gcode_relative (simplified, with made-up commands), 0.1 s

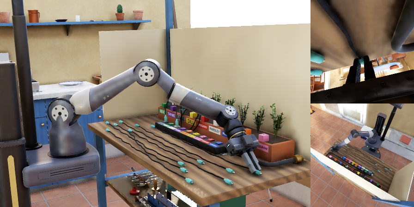R 582 -510 20, 1 -71 -71, 100 1 0, 11. Base. Camera -290 -1504 505, 44 88 -19, 89 -45 -4

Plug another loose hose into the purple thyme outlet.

G91 G1 X-0.2 Y0.1 Z16.2 A2.2 B-1.2 C-0.5 S0.5
